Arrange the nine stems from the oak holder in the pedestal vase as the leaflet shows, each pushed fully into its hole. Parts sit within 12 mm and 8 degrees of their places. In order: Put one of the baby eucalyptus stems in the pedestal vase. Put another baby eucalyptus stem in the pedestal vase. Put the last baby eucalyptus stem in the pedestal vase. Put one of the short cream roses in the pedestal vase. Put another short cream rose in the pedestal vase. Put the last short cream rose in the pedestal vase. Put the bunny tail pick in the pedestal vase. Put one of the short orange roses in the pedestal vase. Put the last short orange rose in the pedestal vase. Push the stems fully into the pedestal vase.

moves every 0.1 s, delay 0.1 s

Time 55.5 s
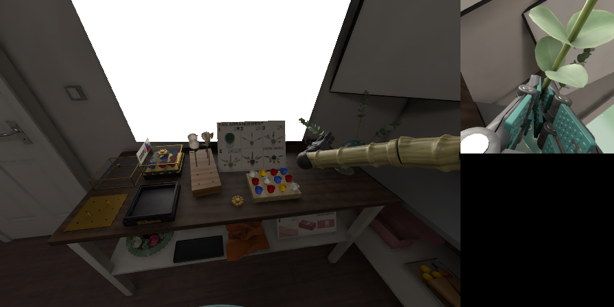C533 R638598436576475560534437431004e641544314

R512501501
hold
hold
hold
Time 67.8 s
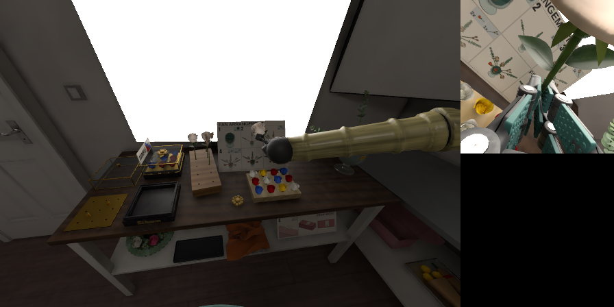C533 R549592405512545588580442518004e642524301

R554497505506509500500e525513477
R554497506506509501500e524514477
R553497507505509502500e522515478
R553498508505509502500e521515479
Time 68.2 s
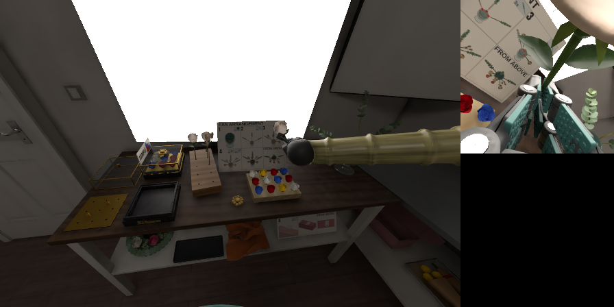C533 R573591407524538590581441503004e654530291

R552497508505509502500e519514480
R552496508505509502500e518514480
R553495509505509503500e516514481
R553495510506509504500e514515483
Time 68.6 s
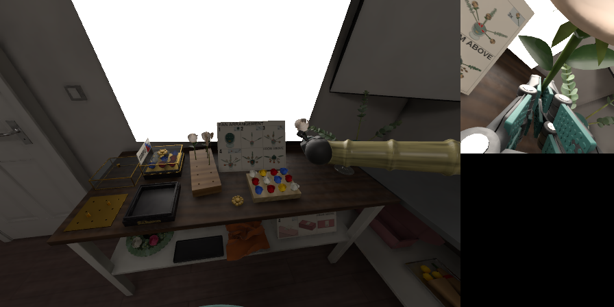C533 R597590410534532588582445488004e662536281

R552495511506509504500e512513485
R552495511505509504500e510512487
R552495511505509505500e509511488
R551495512505509506500e507511491
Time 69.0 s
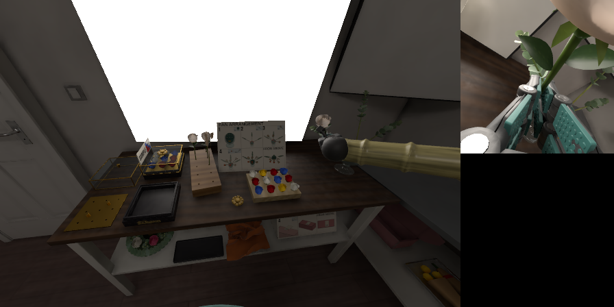C533 R621588414544528585583451473004e668542274

R551495513505509506500
R550495513505508506500
R547496512504507505500
R541499510503505504500e504508496
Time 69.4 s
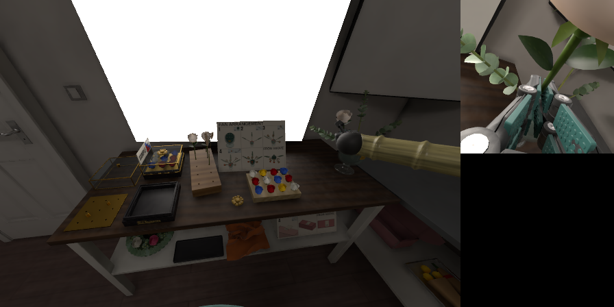C533 R644586420553526581582462458004e670546270

R531502509502503503500e503508498
R521503506e502506499
R510501503501501500500
hold
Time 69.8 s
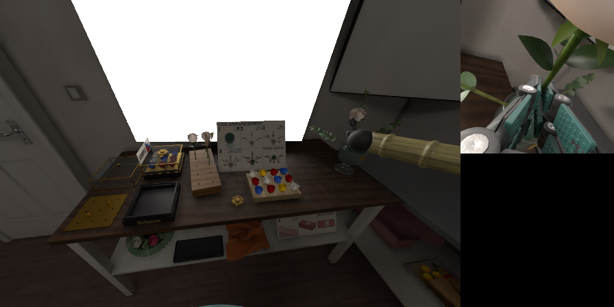C533 R659587424556526579582467453004e671549269

hold
hold
hold
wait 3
R501501501
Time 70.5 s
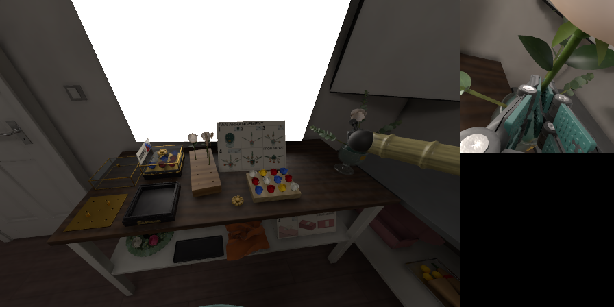C533 R660587424557525578581467452004e672549269

R503504502499500501500
R504506502
R503506501
R503505501
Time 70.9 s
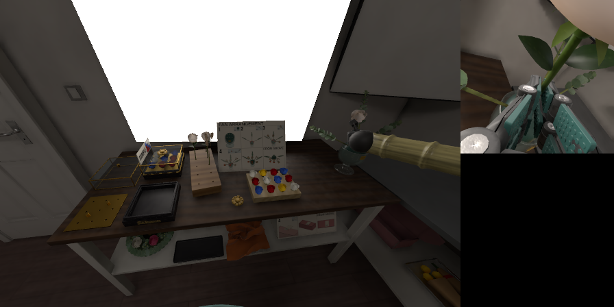C533 R661589425556527578582467452004e672549269

R503506502
R504509503
R505511503
R506511503
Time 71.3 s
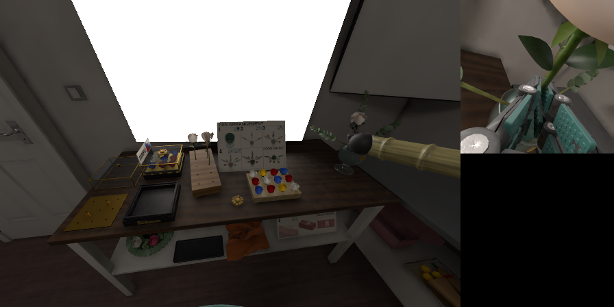C533 R663592426556527578582467452004e672550270

R506511503
R505510503
R504508502
R503505502
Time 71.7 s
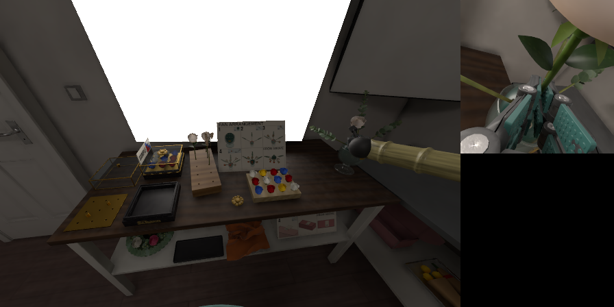C533 R666597427556527578582467452004e672552271

R502503501
hold
hold
R500502501500500500520
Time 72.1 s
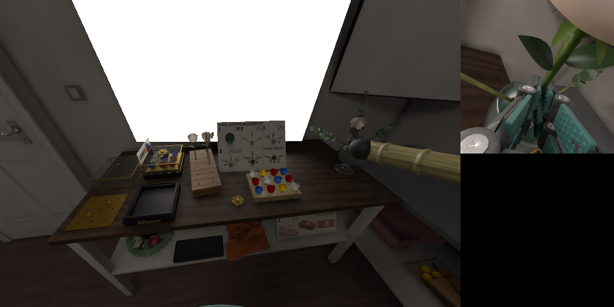C533 R667598427556526578582467452004e672553272

hold
hold
hold
hold
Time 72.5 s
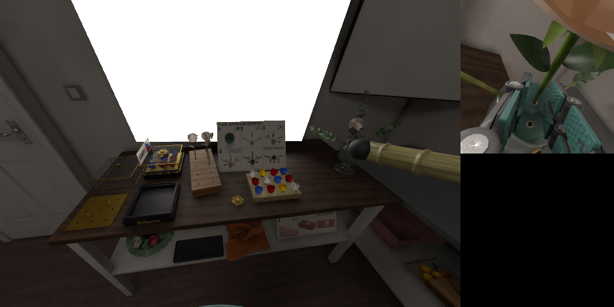C533 R667599427556526578582467452026e671553272

hold
hold
R500499500
hold
R498498498
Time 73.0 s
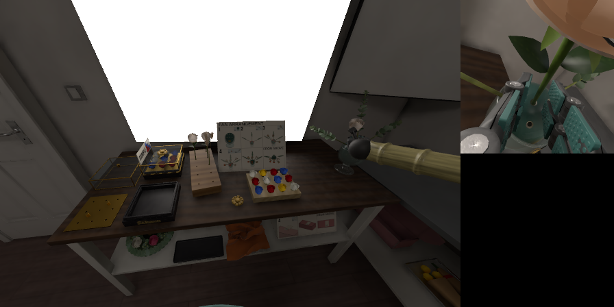C533 R667599427556526578582467452026e671553272

R493497492
R488495484e504502491
R485494479e505502488
R483495478499500499500e505501487
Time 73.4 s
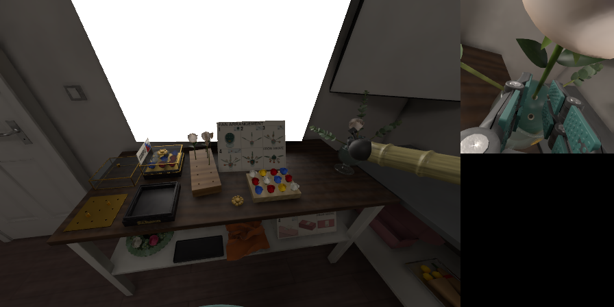C533 R664597423556526578582467452026e672553269

R477502478498500497500e503500492
R471508477497500495500e502501496
R464513476497499493500
R458516477496498492500
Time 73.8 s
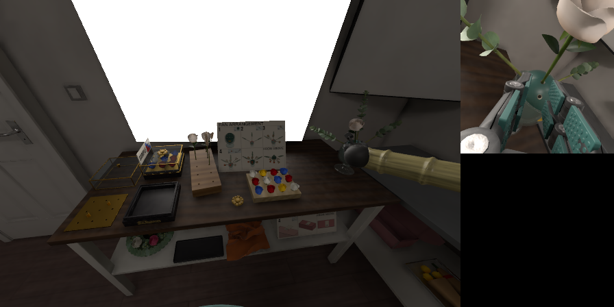C533 R653599413557526578580461454026e674553265

R454516479495498492500
R451515482495498492500e491495520
R449514485496498492500e488495526
R449514487496497493500e485493529
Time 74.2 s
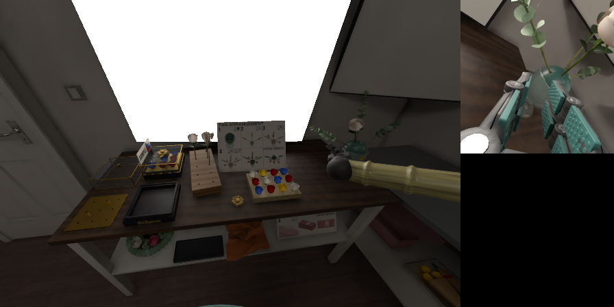C533 R632606404557524578576449460026e672552270

R447512490495497494500e483493532
R446510492495497494500
R446509494496497495500
R446508496496496497500e474491537
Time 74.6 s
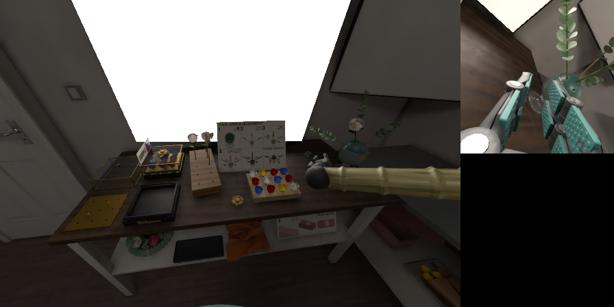C533 R609611400556524579573440467026e665549284

R445506498496496498500e474494536
R446505499496496498500e472494536
R446504501496496499500e471494535
R445502502497495501500e470495533
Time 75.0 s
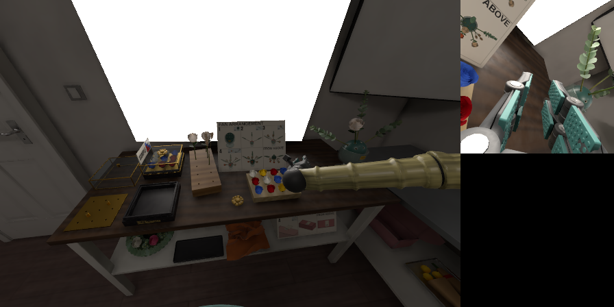C533 R586613399552527581573436475026e653545300

R446502502497495502500e469496531
R446502503497495502500e469497530
R446501504497495503500e470499528
R446500505497495505500e471500525
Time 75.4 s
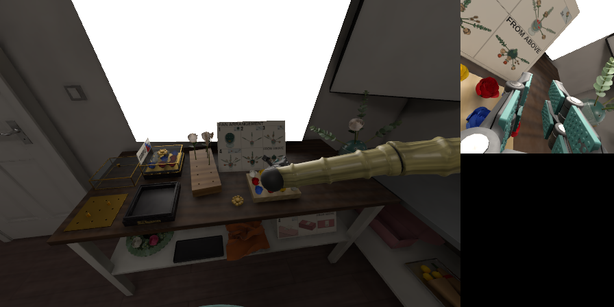C533 R562614401545532583576437483026e640543315

R446501505497494506500e471502523
R446500504498494506500e472503522
R446500504498494507500e472504521
R446501505498494509500e474506519
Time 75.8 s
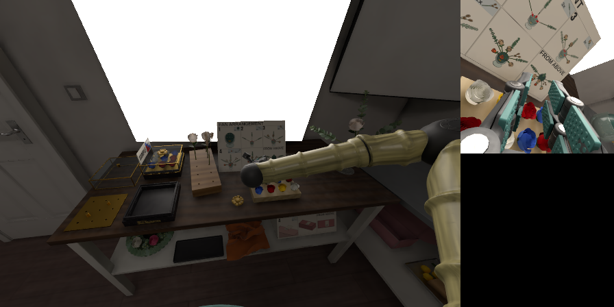C533 R538614403535539585582444492026e626544326

R446501505498494510500e475508518
R446502505498493510500e476510517
R446503505498493511500e476512516
R447503505498493512500e479514514
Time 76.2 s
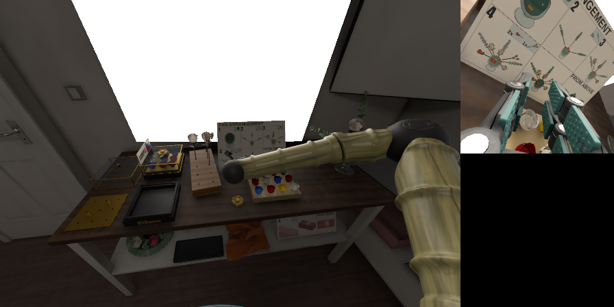C533 R514615406521546586590457501026e614548335

R447504505498493512500e478516514
R447505507499493513500e478518514
R446507508499493513500e478521514
R447507510498493513500e478523513
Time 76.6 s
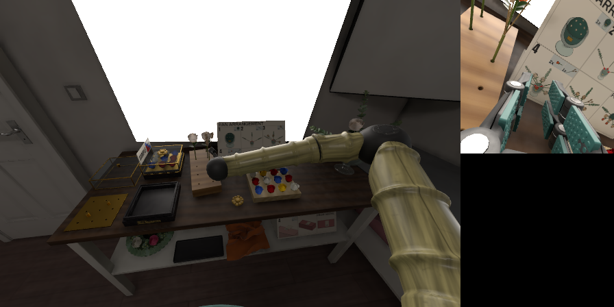C533 R490617409504550586596474511026e604554342

R449508513498494513500e478524512
R451509517499494513500e477524511
R453509523499494512500e475523510
R457508529500495510500e475521509
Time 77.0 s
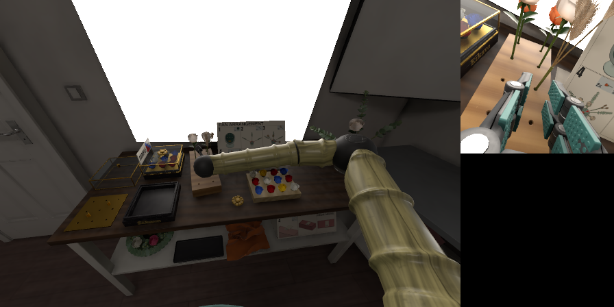C533 R467621416487552584598493519026e592564347

R465506532500497507500e474518508
R473504532500498504500e477512506
R482503527e482507504
R489500521501499501500e487506503
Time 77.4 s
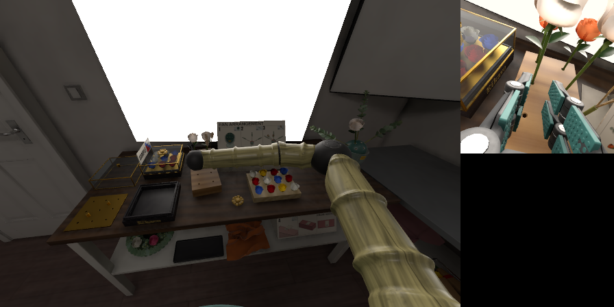C533 R453624430480551583597502523026e580571351

R495499512e495503501
R500500504
hold
hold
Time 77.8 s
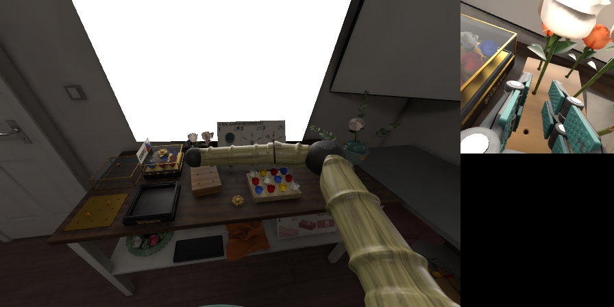C533 R451624434479551583597502523026e576572352

hold
hold
R501501500
R502501500
hold
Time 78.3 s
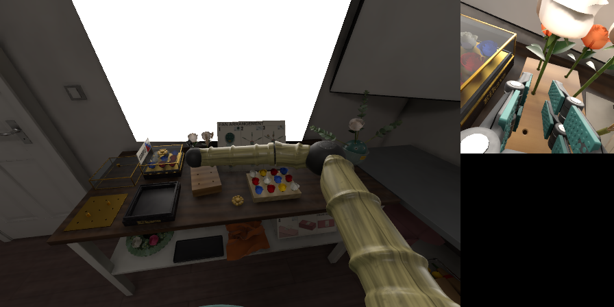C533 R451624434479551584597502523026e577572352

hold
hold
R496505510499500499500
R493511519499500498500
R492515524
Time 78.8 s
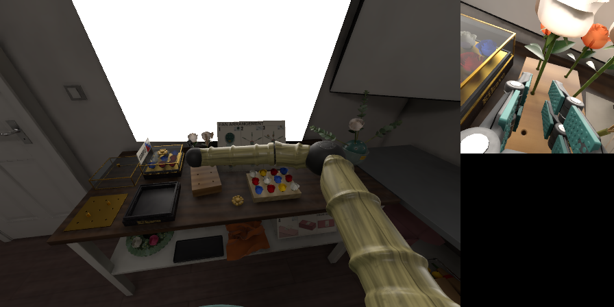C533 R451625436479551583597502523026e576573353

R492516525e483514503
R495512521500500500500
R496508513
R498504506
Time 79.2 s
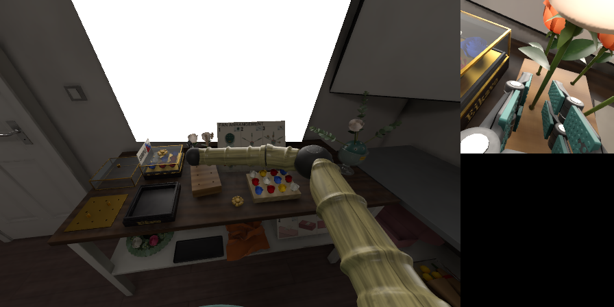C533 R448632446480552583597501523026e569578353

hold
hold
R500499500500500500474
hold
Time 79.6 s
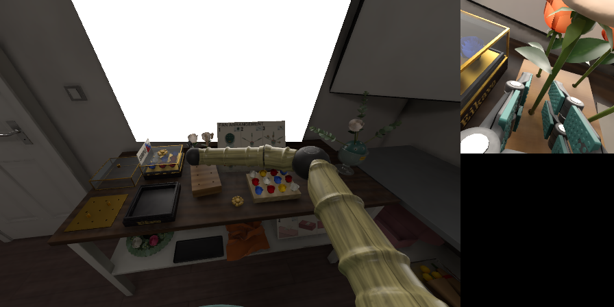C533 R448633448480552583597501523026e568578354

hold
R500500499
R500498499
R500490499
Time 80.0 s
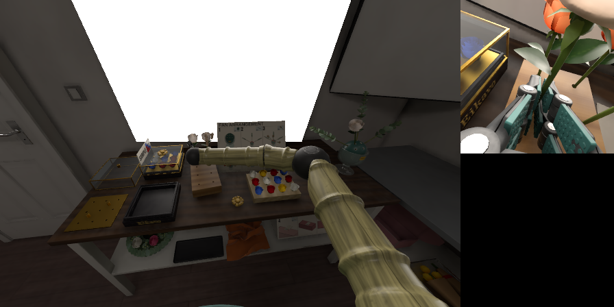C533 R448633448480552583597501523004e568578354

R500479499
R500471499e502484499
R500469499e502485499
R500480499
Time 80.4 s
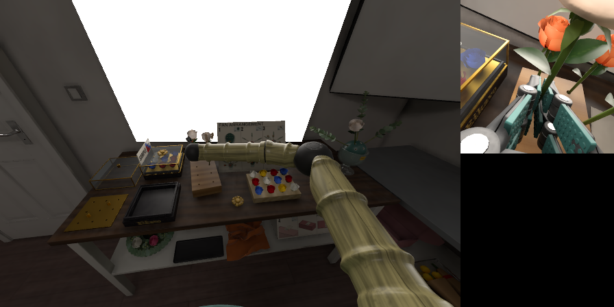C533 R448624448480552583597501523004e568573353

R500492500
hold
hold
R500491495500500499500
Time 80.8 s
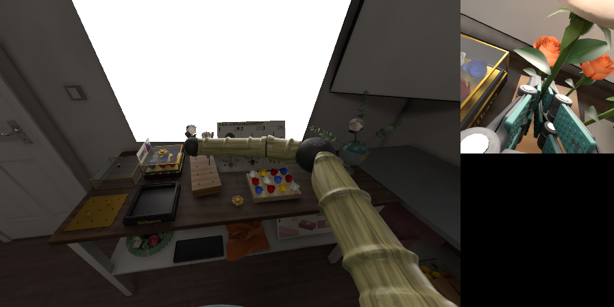C533 R448619447480552583597501523004e569570353

R501481489499500498500
R503475479498501496500
R506473470497503494500e504474496
R511473463495505494500e506473495
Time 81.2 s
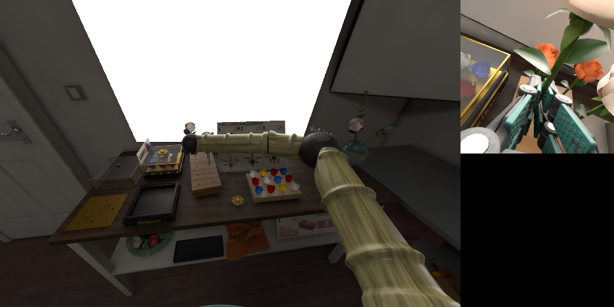C533 R448613442482554582597498523004e570563352

R516474459494507494500e507471494
R523475459493509494500e510472493
R529478461492511495500
R535480465492512496500
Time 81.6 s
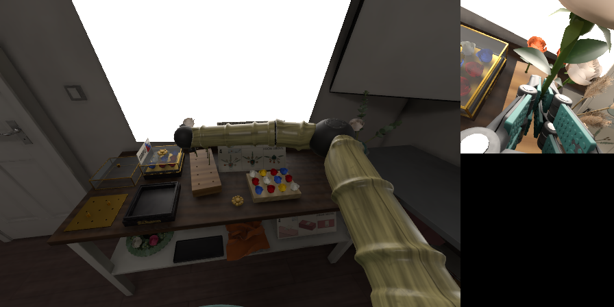C533 R455601425494561579599491514004e574552350

R539481468493513497500
R542482470493514498500e523483490
R545484474493514499500e524490491
R547486478493515500500e528491490
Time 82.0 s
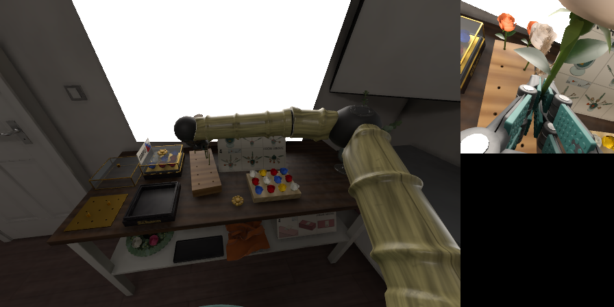C533 R472592410510568572599489497004e583542345

R549487480494515501500e529490488
R550488482494516502500e531493487
R551489484494516502500e533497487
R552490487495516503500e533487482
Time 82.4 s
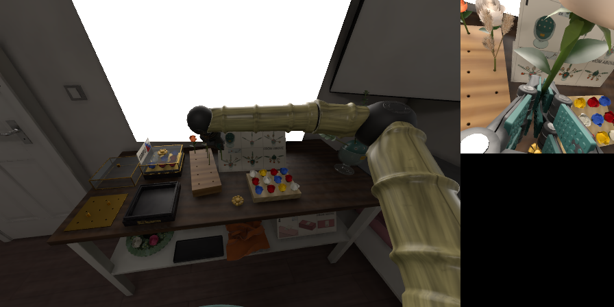C533 R493586401523575562597490477004e597538340

R552491489495516503500e532477477
R552491490495516503500e532473473
R553492492495516504500e532475471
R554493494496516505500e535489474
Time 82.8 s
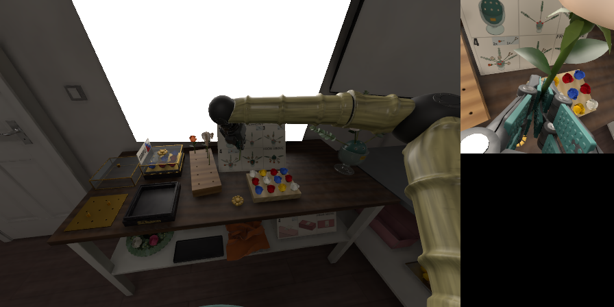C533 R515583395532580551589492456004e611531330

R554493494496515505500e536501477
R554494496496515505500e533495474
R554495497497516505500e530488470
R553495497498516505500
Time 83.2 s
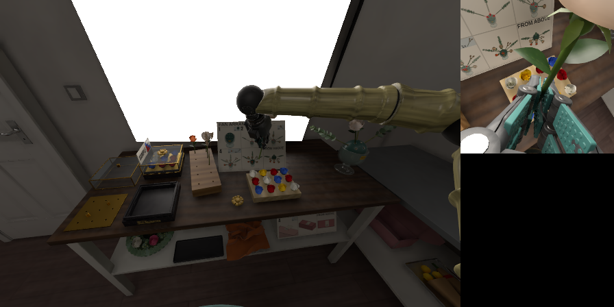C534 R539580392536585538577496437004e626527318

R553496498497515505500
R553497500497514505500
R553497501498515505500
R552497501499515505500e527513479
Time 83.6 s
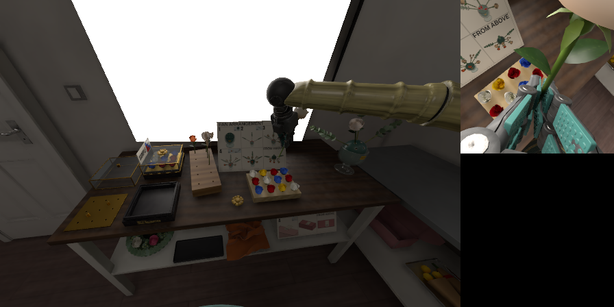C534 R563578391536590527561499421004e640527306

R552498502498514505500
R553499503498514505500
R552499503499515505500
R552499503499515505500
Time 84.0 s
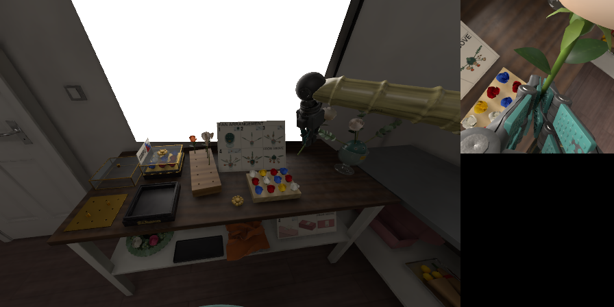C534 R586577392533593517542501409004e651532296

R552500504499514505500e518514482
R552501505500514506500
R552502506500514506500
R551501506500514505500
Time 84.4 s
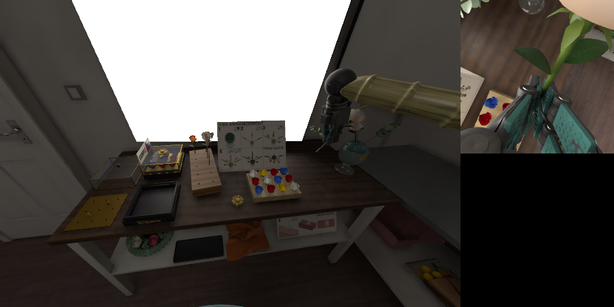C533 R610577393527596509520503402004e659537288

R551502506500514505500
R552503507500513505500
R552504507500513505500e508511493
R551505508500514505500e506512497
